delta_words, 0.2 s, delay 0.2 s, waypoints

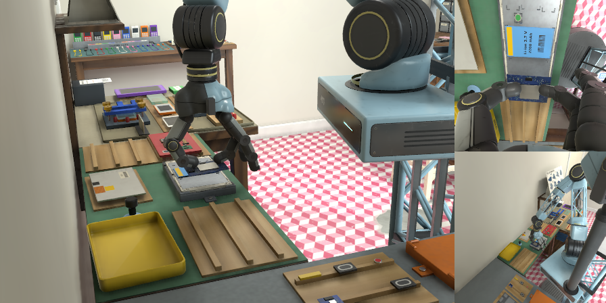R -58 376 1003, -1 100 0, 96 1 29, 31, tips 0 -29 159, 30 95 176, 0 26 160, -30 95 176. Base. Camera 442, -1 33 94, 100 4 0

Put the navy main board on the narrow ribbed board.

R right 22 up 1 near 50 tipright 1 close 15t500514491i500499500m500479490r500500500 B501500500
